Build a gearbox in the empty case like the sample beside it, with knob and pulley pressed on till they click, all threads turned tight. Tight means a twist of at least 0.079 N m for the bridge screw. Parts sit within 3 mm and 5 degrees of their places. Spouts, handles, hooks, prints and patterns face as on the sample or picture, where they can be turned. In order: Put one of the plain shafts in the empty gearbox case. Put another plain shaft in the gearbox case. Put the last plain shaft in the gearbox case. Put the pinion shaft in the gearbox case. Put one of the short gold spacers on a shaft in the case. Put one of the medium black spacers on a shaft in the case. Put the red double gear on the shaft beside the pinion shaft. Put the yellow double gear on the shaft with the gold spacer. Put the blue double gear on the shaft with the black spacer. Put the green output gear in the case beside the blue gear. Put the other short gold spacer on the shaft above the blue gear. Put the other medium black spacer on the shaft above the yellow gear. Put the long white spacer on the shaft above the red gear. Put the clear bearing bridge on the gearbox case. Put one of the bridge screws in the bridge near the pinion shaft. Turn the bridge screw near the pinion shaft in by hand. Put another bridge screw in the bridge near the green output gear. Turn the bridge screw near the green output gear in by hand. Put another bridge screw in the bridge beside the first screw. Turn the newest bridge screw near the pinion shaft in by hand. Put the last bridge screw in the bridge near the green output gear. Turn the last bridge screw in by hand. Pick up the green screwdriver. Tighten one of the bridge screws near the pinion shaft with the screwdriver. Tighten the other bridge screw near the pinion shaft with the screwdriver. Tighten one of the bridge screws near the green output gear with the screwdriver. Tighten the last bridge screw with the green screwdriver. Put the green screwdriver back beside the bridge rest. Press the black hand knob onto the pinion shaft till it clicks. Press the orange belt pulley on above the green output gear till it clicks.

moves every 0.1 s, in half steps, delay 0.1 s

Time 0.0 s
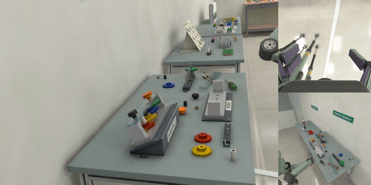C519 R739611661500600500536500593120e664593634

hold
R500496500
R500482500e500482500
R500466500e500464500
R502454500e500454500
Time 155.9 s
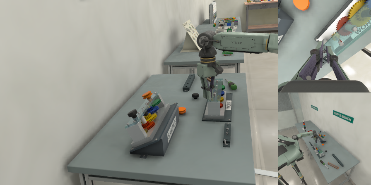C519 R564618551500600500591500542008e643565506

R500502500
hold
hold
R500500500500500500510
R500500500500500500506
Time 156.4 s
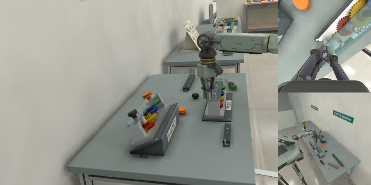C519 R564618551500600500591500542008e643566506

hold
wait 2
R500498500
hold
R500498500
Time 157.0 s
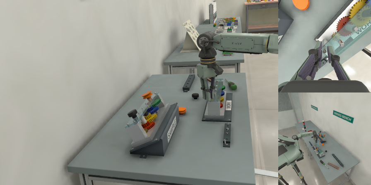C519 R564618551500600500591500542014e643566506

hold
hold
R500500500500500500485
hold
R500500498
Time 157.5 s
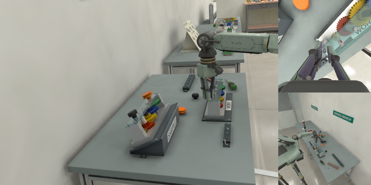C519 R564618551500600500591500542012e643566506

hold
hold
hold
hold
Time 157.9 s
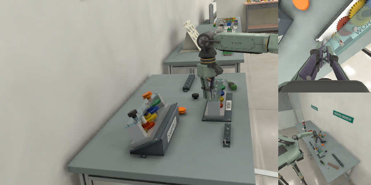C519 R564618551500600500591500542009e643566506

R502500500500520500500
R504500501500550500500
R504500499500580500500
R506500499500602500500
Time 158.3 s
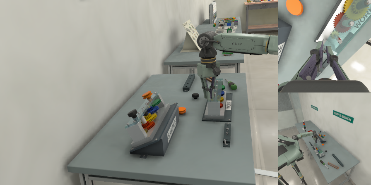C519 R565618551500600500598500518008e642567505

R507500497500614500500
R505500497500614498500e490542488
R505500495500616500500
R503500494500618500500e503508496
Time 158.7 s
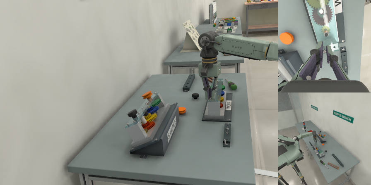C519 R566618550500600500579500439008e641575503

R503500494500618500500
R501500492500618500500e506496499
R499500492500618500500e504498499
R497500493500616500500e502496500
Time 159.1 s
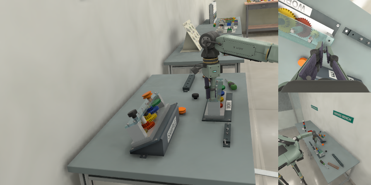C519 R567618549500600500503500400008e641577502

R497500493500618500500e500498500
R495500495500618500500e498502500
R495498495500616500500e497494504
R494498497500618500500
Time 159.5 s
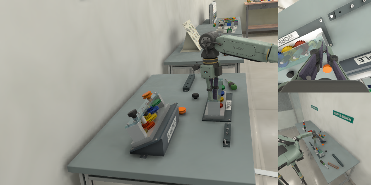C519 R566618548500600500425500433008e641577502

R494498499500616500500e497494504
R494498501500614500500
R494498501500618500500e493502503
R493498503500616500500e495496503
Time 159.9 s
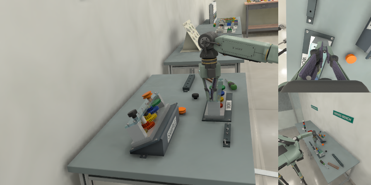C519 R565618547500600500401500515008e641577502

R495498505500616500500e493500503
R495498505500618498500e495492505
R497498506500620498500
R499498506500618500500e492508501
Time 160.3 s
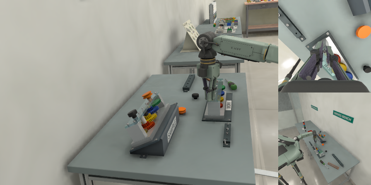C519 R564618548500600500448500585008e640577503

R499498506500602500500e500492502
R501498504500584500500
R502498502500552500500
R502498500500522498500
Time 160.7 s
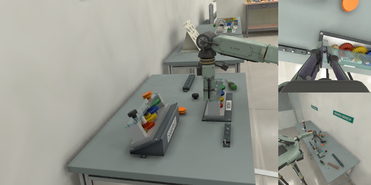C519 R563618549500600500515500599008e639577503

hold
R500498500
R500498500500500500510
R500498500500500500505
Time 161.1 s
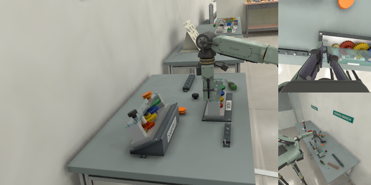C519 R563618549500600500520500598008e638578503

hold
hold
hold
hold
R502486498500498500504
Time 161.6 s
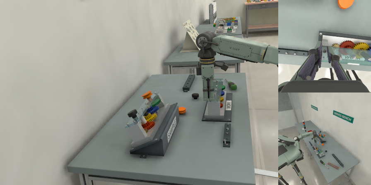C519 R563618549500600500520500598014e638578503

R502472498500490500500
R501470496500460500500e509468508
R501476492500428500500
R504484487500412500500
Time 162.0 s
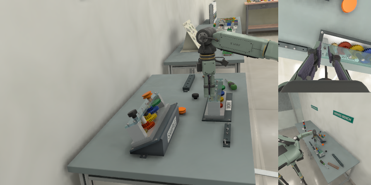C519 R564613549500600500500500600018e639574504

R505488483500410500500
R505494481500408500500
R505496481500408500500
R505498481500408500500e517490497
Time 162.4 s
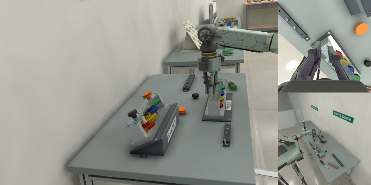C519 R565611545500600500437500578018e643568505

R506500479500408500500e517496495
R506502477500408500500e519490497
R508500477500408500500e513502494
R508498479500408500500e513504494
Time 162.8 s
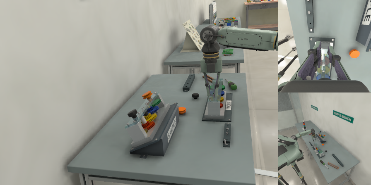C519 R566611540500600500402500520017e647565504

R506500477500408500500e517494497
R506500477498406500500e511502494
R506500479498408500500e513500496
R506502477500408500500e515496496
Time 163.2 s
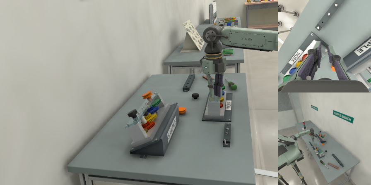C519 R568610536500600500412500452018e650566503

R506500477500408500500e513502494
R506502479500406500500e515498496
R506504479500408500500e513502496
R508504479498408500500e511506494
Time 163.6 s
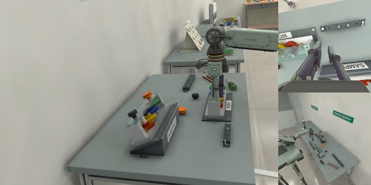C519 R569611530500600500463501407018e653565502

R507506481498410500500e511502496
R505508481500408500500e509508493
R505510481500408502500e511504494
R505512483500408500500e511502496
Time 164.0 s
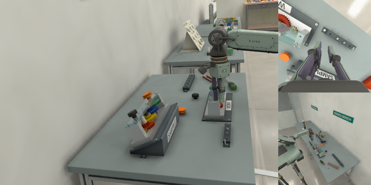C519 R570612526500600500530500405018e655566501

R505512483500406500500e507508495
R505514483500406500500e509506495
R505518483498412500500
R508528479498444500500
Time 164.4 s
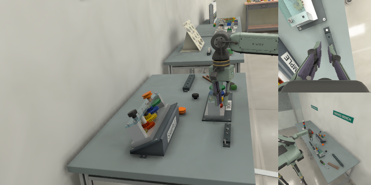C519 R571615522500600500584500446018e658568500

R508540475500478500500
R509560469502494500500
R507570471
R506564479
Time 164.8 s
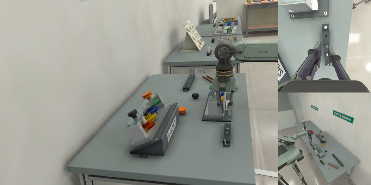C519 R573626517500600501593500462018e661570498

R504546487
R503524494
hold
R500500500
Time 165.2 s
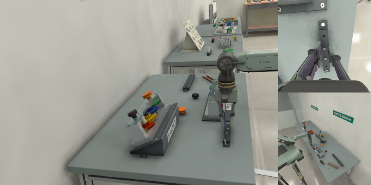C519 R574634514500600500592500462018e662574496

hold
R500502500
R500508500
R500516500
R500520500
R500518500
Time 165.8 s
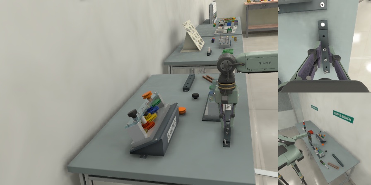C519 R574636514500600500592500462018e662575496

R500510500
hold
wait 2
R502500500500500500482
hold
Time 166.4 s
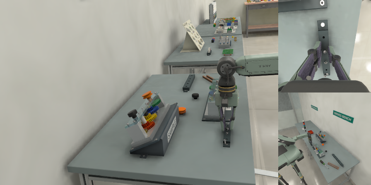C519 R574638514500600500592500462017e662576495

hold
hold
hold
hold
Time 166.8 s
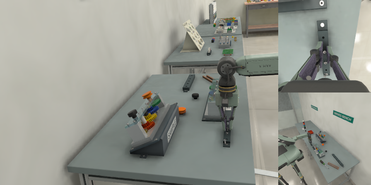C519 R574639514500600500592500462009e663576495

hold
hold
hold
hold
R500480502
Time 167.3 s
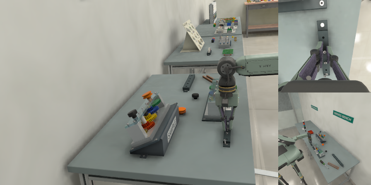C519 R574638514500600500592500462008e663576495

R499458504
R502436513
R503424521
R503420529e495464515
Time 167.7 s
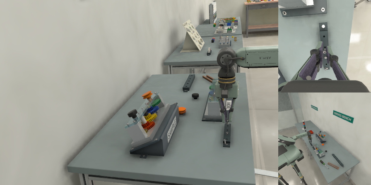C519 R574628516500600500592500462008e663572497

R503422539e487492506
R506434558e483496505
R510452573e484482511
R513468589e476490510
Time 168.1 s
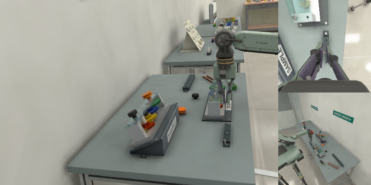C519 R576613526500600500592500462008e661568499

R513478602500498500500e466504506
R514488606e463496512
R514494606e464482518
R514498606e460484522
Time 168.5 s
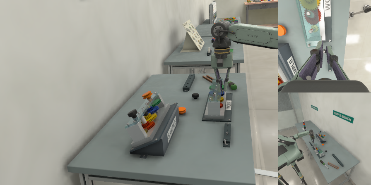C519 R579608548500600499593500463008e655566501

R516502610e442504521
R514502608e437506524
R514500608e438494532
R514500608e429502537
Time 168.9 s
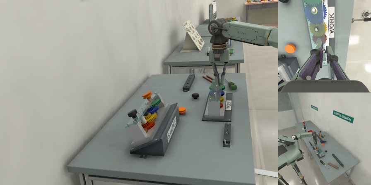C519 R582608572500600499593500463008e644564506

R515500612e426500544
R514500608e432492551
R514500608e426504556
R514500610e426502565
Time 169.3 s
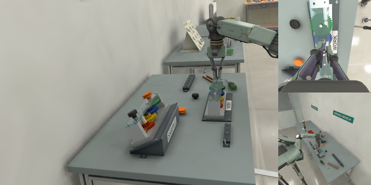C519 R585608596500600499593500463008e629563516

R514502608e439486571
R513508600e442498569
R514516588e441518563
R507530554e459524538
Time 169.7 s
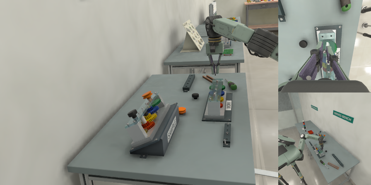C519 R588609618500600500593500463008e614562531

R501534518e484518509
R502522502e494512497
hold
hold
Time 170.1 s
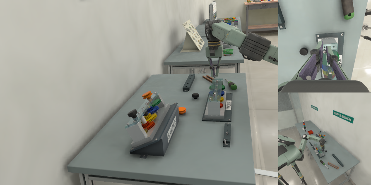C519 R589615623500600500593500463008e608566536

hold
R498502500
R500508500
R500512500
R500512498
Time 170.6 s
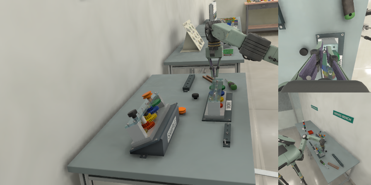C519 R589616623500600500593500463008e608566536

R500510500
R500510500
R500510500
hold
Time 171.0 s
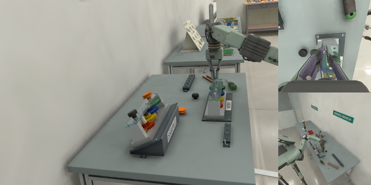C519 R589618623500600500593500463008e608567535

hold
R500500500500500500510
R500500500500500500506
hold
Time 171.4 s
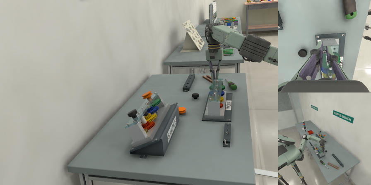C519 R589618623500600500593500463010e608567535

hold
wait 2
R500496500
hold
hold
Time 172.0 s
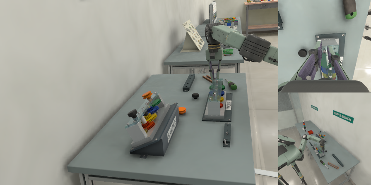C519 R589618623500600500593500463014e608567535

hold
R500500500500500500486
hold
hold
hold
